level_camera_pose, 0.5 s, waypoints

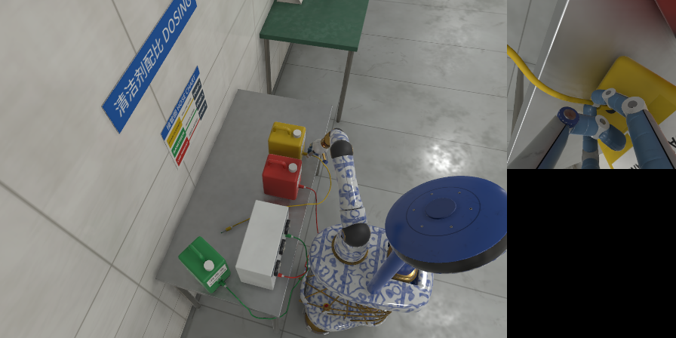R 186 1707 1137, -48 87 14, -83 -50 26, 17, tips 0 28 101, 9 3 146, -11 4 146. Base. Camera 2559, -6 85 53, 100 8 0
R546927534452587514417450526017t500500500i500500500m500500500 B500500500

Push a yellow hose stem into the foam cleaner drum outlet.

R547926534452587514417450526032t500500501i511506498m489506499 B500500499
